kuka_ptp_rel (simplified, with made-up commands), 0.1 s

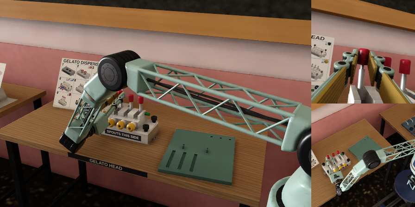R joints 14 81 67 -102 103 147, 878 -543 189, -18 -94 30, -98 19 -1, 23. Torso joints 229. Base. Camera 206 712 765, 32 -86 -40, -93 -36 2

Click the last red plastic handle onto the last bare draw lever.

PTP_REL {A1 0.01, A2 -0.11, A3 0.34, A4 0.04, A5 0.04, A6 0.23}
GRIP(13.5)
